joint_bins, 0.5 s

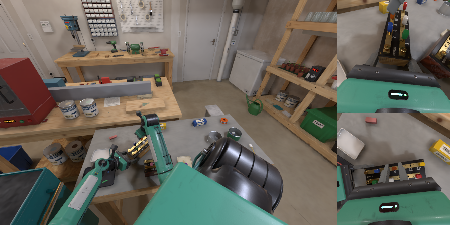R joints 16 1 29 109 6 -96 155, 576 -447 104, 50 -3 -87, -5 -100 1, 25. L joints 49 -15 -75 42 -78 36 -72, 561 -346 27, -4 -86 -50, -100 5 -1, 75. Torso joints 781. Camera 105 -74 726, 45 -66 -60, -82 -57 0

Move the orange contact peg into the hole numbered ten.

128 123 132 123 124 134 122 59 128 128 128 127 128 128 127 127 129
